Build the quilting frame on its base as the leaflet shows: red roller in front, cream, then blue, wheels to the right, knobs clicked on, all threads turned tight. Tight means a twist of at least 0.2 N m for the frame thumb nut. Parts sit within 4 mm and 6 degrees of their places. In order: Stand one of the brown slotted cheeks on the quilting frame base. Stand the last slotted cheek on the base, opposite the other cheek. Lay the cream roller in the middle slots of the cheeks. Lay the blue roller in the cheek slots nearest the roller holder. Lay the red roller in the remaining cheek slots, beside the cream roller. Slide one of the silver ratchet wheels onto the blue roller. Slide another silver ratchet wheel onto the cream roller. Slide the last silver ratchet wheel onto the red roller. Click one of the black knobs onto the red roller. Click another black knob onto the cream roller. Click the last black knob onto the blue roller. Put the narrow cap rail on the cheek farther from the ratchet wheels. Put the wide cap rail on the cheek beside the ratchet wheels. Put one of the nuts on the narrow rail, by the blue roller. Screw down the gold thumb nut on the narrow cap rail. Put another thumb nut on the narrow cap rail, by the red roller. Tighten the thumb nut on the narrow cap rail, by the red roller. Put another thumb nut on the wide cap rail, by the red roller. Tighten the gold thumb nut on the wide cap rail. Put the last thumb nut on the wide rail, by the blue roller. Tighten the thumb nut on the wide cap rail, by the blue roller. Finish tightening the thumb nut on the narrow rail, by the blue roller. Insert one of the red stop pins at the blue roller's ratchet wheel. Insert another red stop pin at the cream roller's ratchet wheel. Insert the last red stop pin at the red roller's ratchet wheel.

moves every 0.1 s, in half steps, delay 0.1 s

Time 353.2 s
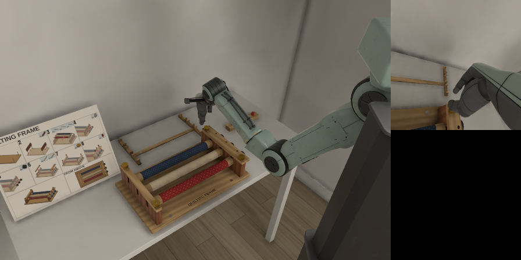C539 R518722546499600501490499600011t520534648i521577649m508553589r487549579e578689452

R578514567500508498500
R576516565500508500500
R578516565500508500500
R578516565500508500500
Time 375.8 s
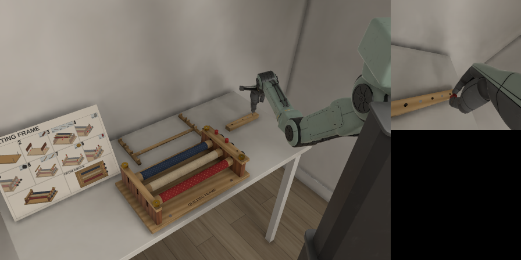C539 R580737589500600501512499599000t519543649i521572650m508553579r487550571e599681476

R469478407498506500500
R465476403498506500500m500501498r500501498
R465478403498508500500
R467478405498508500500
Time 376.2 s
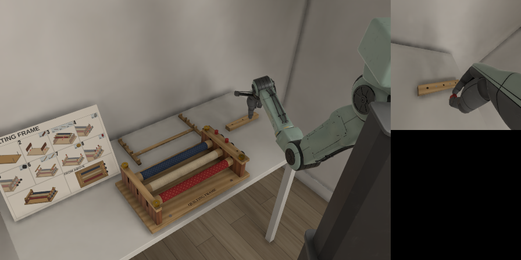C539 R573732569500600501517499599001t519543649i521571650m508554576r487551568e598692459

R467478405496506498500
R467478405496506498500
R467478403496508500500
R467476403498508500500
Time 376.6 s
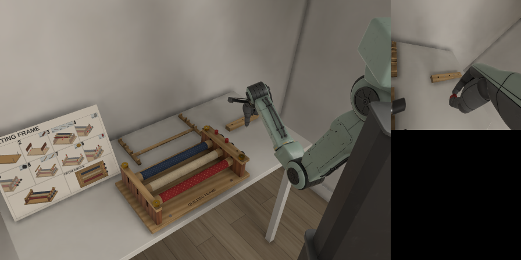C539 R566726547500600501522499597001t519543649i521571650m508554576r487551567e598698444

R467476403498506500500
R465478403496506500500
R465478405496508500500
R467478409496508498500
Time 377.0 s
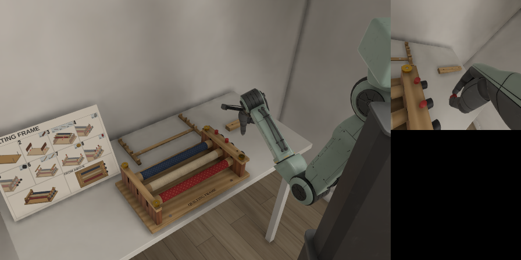C539 R559721526500600501528499596001t519543649i521571650m508554576r487551567e599701432

R469482415496506498500
R478502437498504500500
R487524462498504500500
R493526484
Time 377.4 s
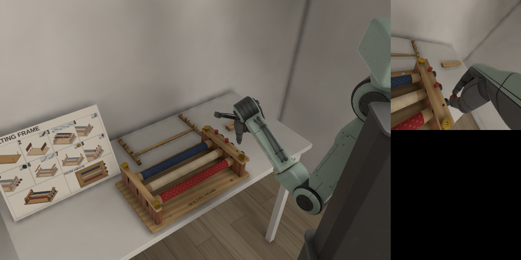C539 R554719510500600501532499595001t519543649i521571650m508554576r487551567e600703425

R498518496
R500510500
R500504500
hold
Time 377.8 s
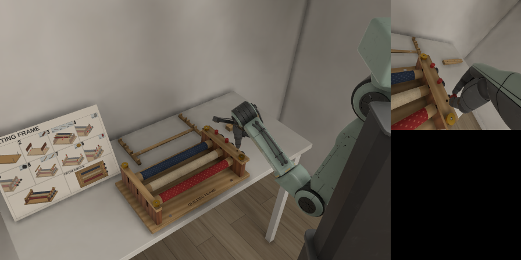C539 R553723509500600500533500594001t519543649i521571650m508554576r487551567e601703423

Rt504515495r500501500
R500500500
R498504498502502502500
R496510496
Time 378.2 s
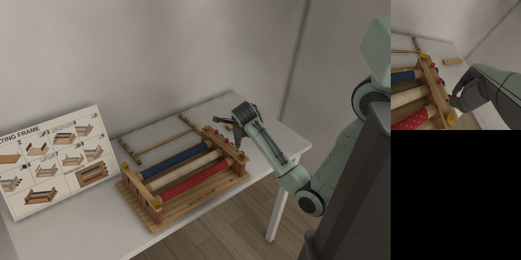C539 R553723509500600500533500594001t520543649i521571650m508554576r487552567e601703423

R498512498502500502500
R500512500
R500514500
R500514500
